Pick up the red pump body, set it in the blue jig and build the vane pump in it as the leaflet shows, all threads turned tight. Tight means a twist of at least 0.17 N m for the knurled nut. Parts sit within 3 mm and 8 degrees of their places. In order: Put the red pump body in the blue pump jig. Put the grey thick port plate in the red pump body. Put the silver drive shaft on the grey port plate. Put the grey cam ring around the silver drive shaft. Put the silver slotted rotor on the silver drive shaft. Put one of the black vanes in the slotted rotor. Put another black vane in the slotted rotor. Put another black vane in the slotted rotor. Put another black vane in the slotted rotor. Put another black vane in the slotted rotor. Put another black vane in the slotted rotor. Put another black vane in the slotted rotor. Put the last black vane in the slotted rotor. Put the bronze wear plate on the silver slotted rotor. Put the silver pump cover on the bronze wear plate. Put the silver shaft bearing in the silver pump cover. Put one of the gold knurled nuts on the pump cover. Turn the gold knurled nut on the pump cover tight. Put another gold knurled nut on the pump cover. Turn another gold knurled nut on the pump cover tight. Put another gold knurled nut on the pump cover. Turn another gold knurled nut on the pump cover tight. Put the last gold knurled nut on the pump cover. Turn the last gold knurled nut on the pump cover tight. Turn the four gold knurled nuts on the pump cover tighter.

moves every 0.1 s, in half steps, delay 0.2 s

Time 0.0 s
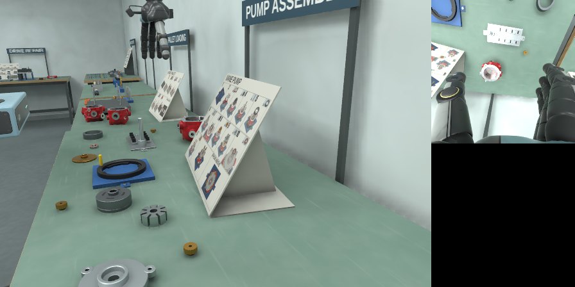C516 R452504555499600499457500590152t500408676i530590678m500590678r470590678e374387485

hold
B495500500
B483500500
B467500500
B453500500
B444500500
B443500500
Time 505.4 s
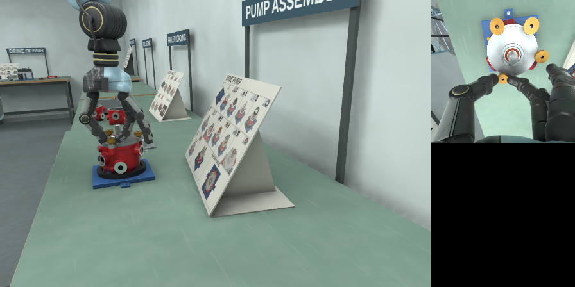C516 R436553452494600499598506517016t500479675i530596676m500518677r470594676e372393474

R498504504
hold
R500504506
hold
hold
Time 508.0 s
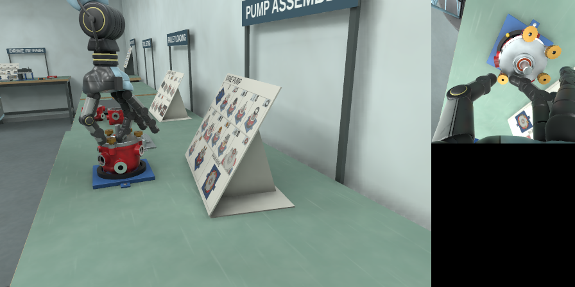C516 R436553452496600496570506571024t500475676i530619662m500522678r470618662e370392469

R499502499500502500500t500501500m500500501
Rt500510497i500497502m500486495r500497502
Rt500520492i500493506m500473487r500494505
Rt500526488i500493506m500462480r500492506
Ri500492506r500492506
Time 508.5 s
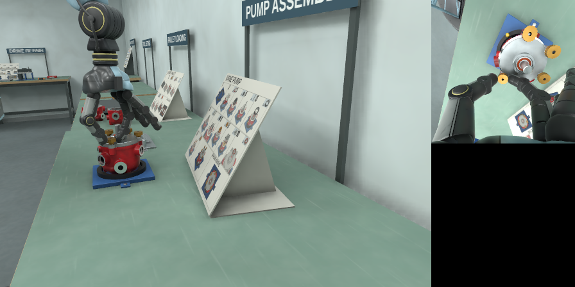C516 R436553452496600496570506571019t500478676i530623658m500519678r470623658e370391469

Rt500525489i500492506r500492506
Rt500524489i500492506r500492505
Ri500492505r500492505
Ri500492505r500492505
Ri500492505r500493504
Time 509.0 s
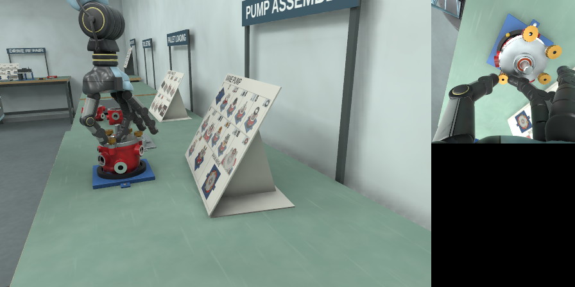C516 R436553452496600496570506571016t500479675i530611667m500519677r470611667e371392469

Ri500492505r500494504
R500500500499504501500i500492504r500494504
R500500500500524500500r500494503e503502516
R500500500500542500500m500463480r500493504
R500500500500534500500i500496501r500494503
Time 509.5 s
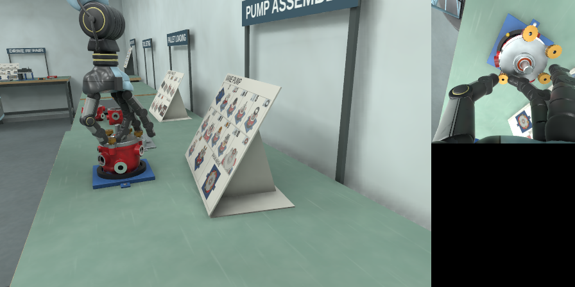C516 R436553452495600496571506570016t500479675i530599675m500519677r470601673e371392469

hold
hold
R501502499500506500500i500494503m500463481
hold
hold
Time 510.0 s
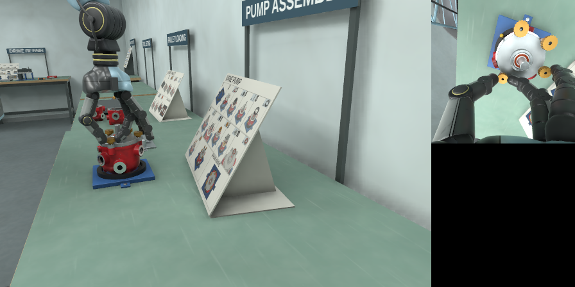C516 R435553452495600497582506557017t500478675i530602672m500518677r470595676e371392471

R501502499500528500500
R501502499500546500500
R500502500500538500500
R500502503500518500500i500495503m500465481
hold
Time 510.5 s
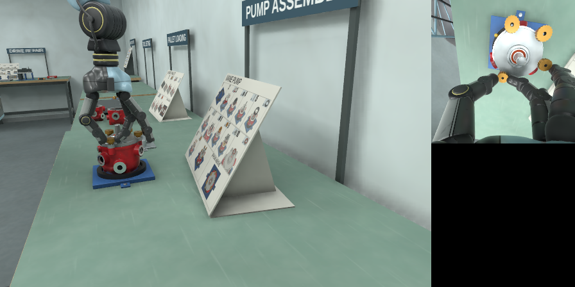C516 R436553451494600498591506540016t500478675i530598674m500517677r470595676e372392472

hold
hold
R500502506500494500500t500513495m500481492
R500502503500490500500t500499500i500501500m500499500
R500502503500492500500m500501500
hold
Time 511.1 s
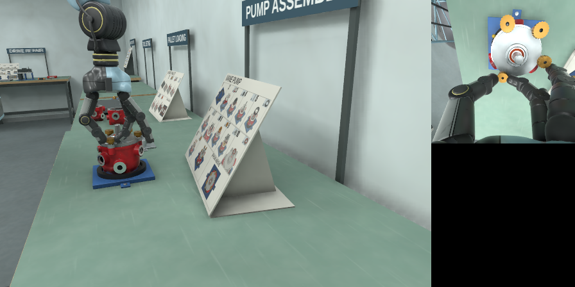C516 R436553451494600498592506538016t500478675i530595676m500517677r470595676e372392472

Rt500500499m500501500
Ri500500499
Rt500497500m500504500
Rt500497500i500499500
Ri500498501m500504500
R499490501t500497500i500501500m500506500r500504498
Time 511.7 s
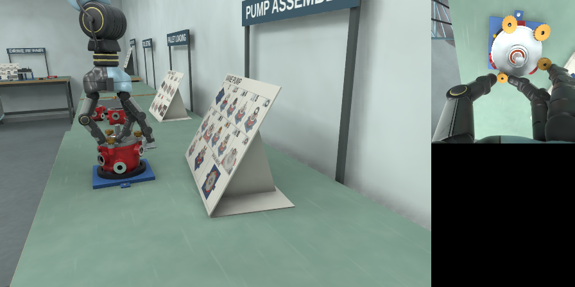C516 R436553452494600498591506541022t500475675i530597675m500520677r470595676e372392472

R499470501t500494500i500510494m500511501r500516492
R499460517500490497500t500491501i500517490m500512501r500517491
R500468545503476495500t500488501i500518489m500512501r500516490
R499486562503466495500t500487501i500514491m500511501r500513490
R501502561503466495500t500487500i500511492m500511500r500513490
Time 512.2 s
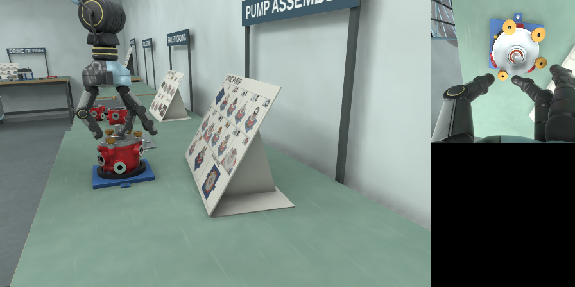C516 R436549453495600498590505543038t500468675i530605671m500530677r470607670e367390471

R500510545503474495500t500487500i500509493m500512500r500510492
R501512526503486497500t500487500m500512500
R501508510t500487500m500512500r500502498
Rt500487500m500512500
Rt500487500m500512500
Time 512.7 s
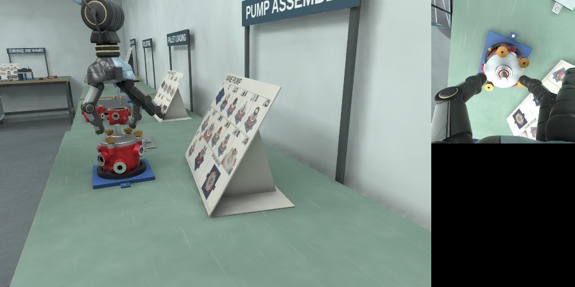C516 R436549465500600499578501563073t500451676i530624658m500547678r470623658e364389472

Rt500487500m500512500
Rt500487500m500512500
Rt500488500m500510500
Rt500493500
hold
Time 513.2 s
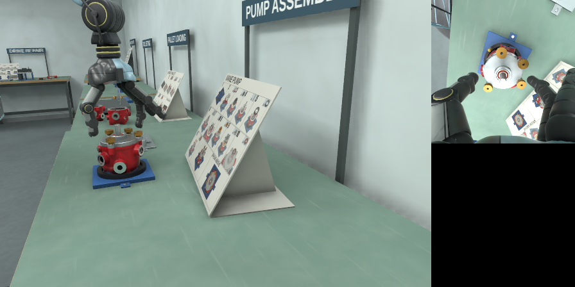C516 R436549466500600500578500563108t500433676i530625657m500565678r470624657e364389472

hold
hold
R500524500
R500550500
R501564499
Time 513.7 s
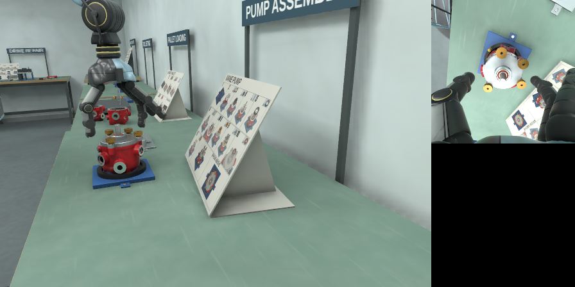C516 R436549465500600500578500563121t500427676i530625657m500571678r470624657e364389472

R501558499
R499540499
R499524501
hold
hold
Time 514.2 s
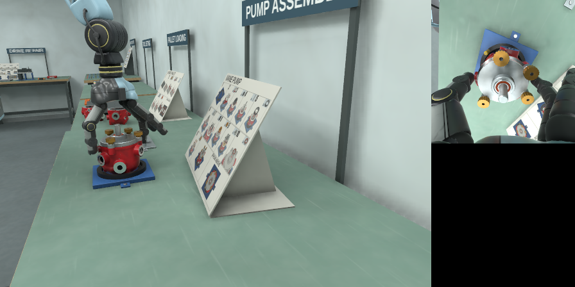C516 R436562465499600500578501563121t500426676i530625657m500571678r470624657e376394474

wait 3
Rt500504500m500497500
R500500500500498500500t500505500m500496500
Rm500496500
R500500500500500500500t500499500m500496500
Rm500496500
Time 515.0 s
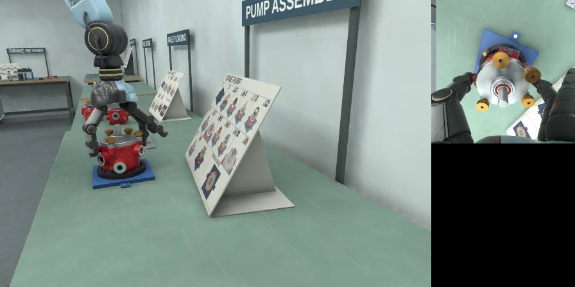C516 R436563466500600500577500563117t500428676i530625657m500569678r470624657e376395474

Rm500496500
Rm500495500
Rm500495500
Rm500495500
Rm500500499
Rt500513501i500498501m500485500r500497503
Rt500524500i500495504m500468497r500493506
Rt500533499i500492506m500455493
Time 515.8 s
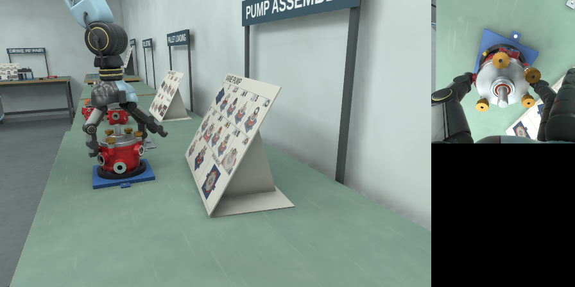C516 R436563466500600500577500563111t500427676i530625657m500561678r470624657e376395474

Ri500492506m500455493r500492506
Rt500532499i500492506m500453492r500492506
Ri500492505r500492506
R501496499i500492505r500492505
R501494499i500492505r500492505
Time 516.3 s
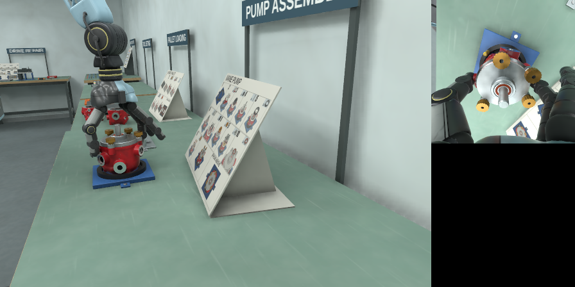C516 R436563465500600500577500563105t500431676i530615664m500560678r470615665e376395474

R501490499i500492505r500492505
R500488500i500492505r500492505
R500488500499496499500i500492504r500493504
R497488500499490499500i500492504
R497488500500486500500
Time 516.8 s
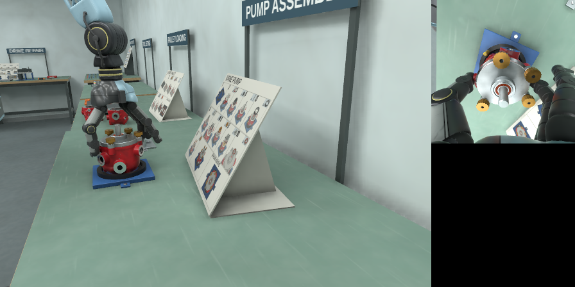C516 R436563465499600500577500563105t500431676i530603672m500559678r470603672e376395474

R496490498500486500500t500533498i500496502r500498501
R497490500500490500500
R497488500
hold
hold
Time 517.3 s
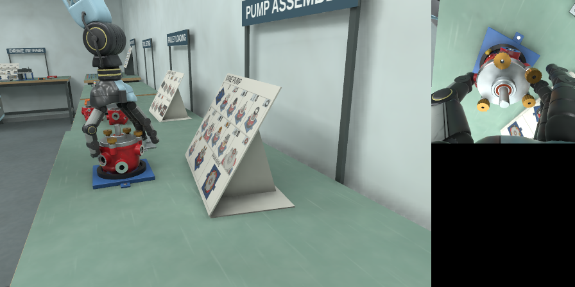C516 R436563465500600500571499570105t500432676i530595676m500560678r470598675e376394473

hold
R500494500499500501500
R501500499499502501500
R501500499
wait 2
R500500500499500501500t500516501m500475499
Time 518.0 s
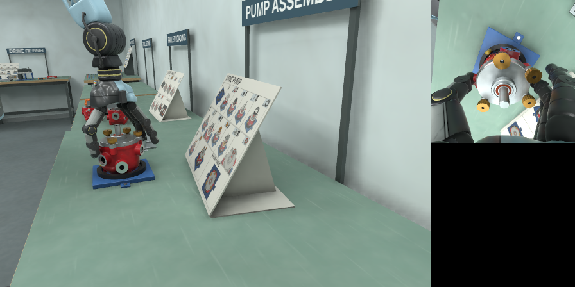C516 R436563465500600500572499570105t500432676i530595676m500560678r470598675e376394473

Rt500499500m500500501
Rm500501500
hold
Rt500500501m500500499
Rt500499500m500501500
Rt500495500i500502499m500504500r500502499
Rt500492500i500515492m500510500r500514492
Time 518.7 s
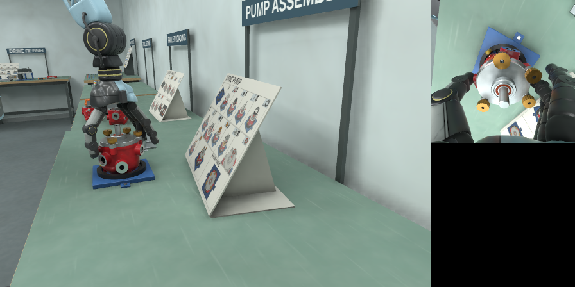C516 R436563465500600500572500570111t500429676i530595676m500563678r470598675e376395473

Rt500492500i500517491r500516490
Rt500496500i500516490r500515490
Ri500515489r500513491
Rt500502500i500513490r500511491
Ri500509493r500509493
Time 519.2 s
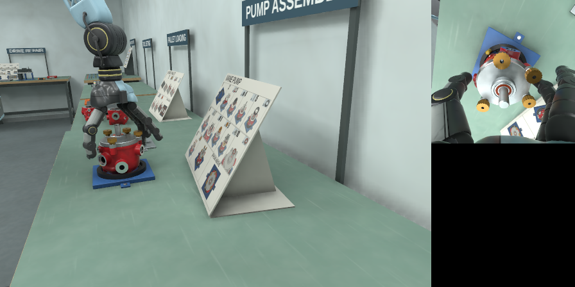C516 R436563465500600500572500570128t500421676i530612667m500572678r470614666e376395473

Rt500503499i500506496
Rt500503499
hold
Rt500501500
R500486500
R500462500
R503426497
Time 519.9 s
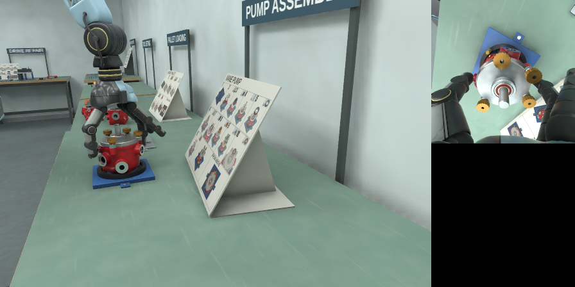C516 R436563465500600500572500570124t500425676i530625657m500572678r470625657e376395473

R506394495
R512374489
R517366483
R521376479
R520398480
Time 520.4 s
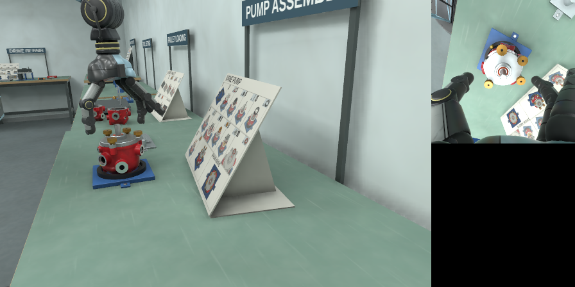C516 R437543464500600500572500570124t500425676i530625657m500572678r470624657e360387469

R515430487
R509458492
R504482496
R501494499
hold
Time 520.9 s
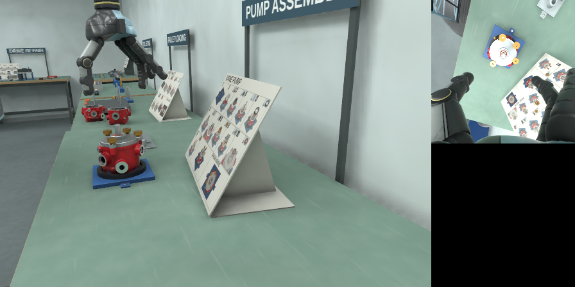C516 R441521460500600500572500570124t500425676i530625657m500573678r470624657e347384464

hold
hold
hold
hold
hold
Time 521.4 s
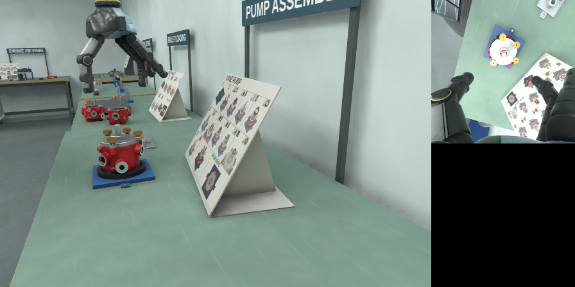C516 R441520460500600500572500570124t500425676i530625657m500573678r470624657e347384464

hold
hold
hold
hold
hold
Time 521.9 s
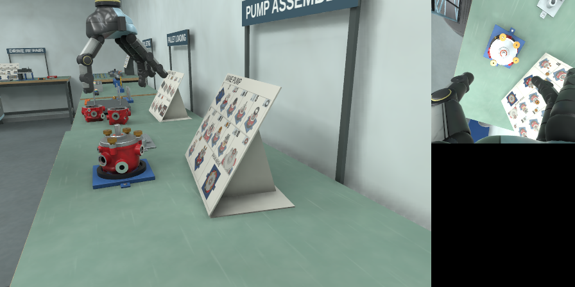C516 R441520460500600500572500570124t500425676i530625657m500573678r470624657e347384464

done
